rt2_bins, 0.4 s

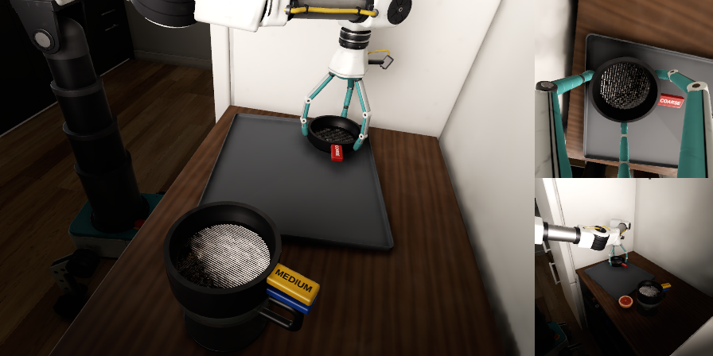R 678 -100 34, 0 0 -100, -38 -93 0, 125, tips 0 -67 199, 60 35 200, -60 36 199. Base. Camera 541 -793 440, -2 77 -63, 100 7 5

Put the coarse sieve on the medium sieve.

0 115 97 167 128 129 149 95 128 128 128 128 128 128 128 128 128 128 128 128
